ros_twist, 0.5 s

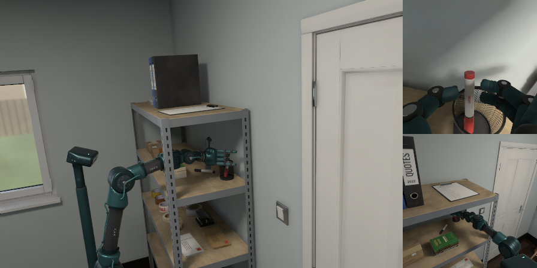R 720 127 1418, 97 15 -20, 17 -98 12, 29, tips 0 -25 128, 35 102 129, 12 22 131, -12 22 131, -35 101 131. Camera 67 -1363 1884, 32 93 -20, 94 -34 -7

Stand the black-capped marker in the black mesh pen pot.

twist: {linear: {x: -0.088, y: 0.110, z: 0.025}, angular: {x: -0.58, y: 0.28, z: 0.29}}
gripper: {position: 0.040}
thumb: {thumb_x: 0.000, thumb_y: -0.010, thumb_z: 0.000}
index: {index_x: 0.000, index_y: 0.000, index_z: 0.000}
middle: {middle_x: 0.000, middle_y: 0.013, middle_z: 0.000}
ring: {ring_x: 0.000, ring_y: 0.012, ring_z: -0.002}
little: {little_x: 0.000, little_y: 0.002, little_z: -0.002}
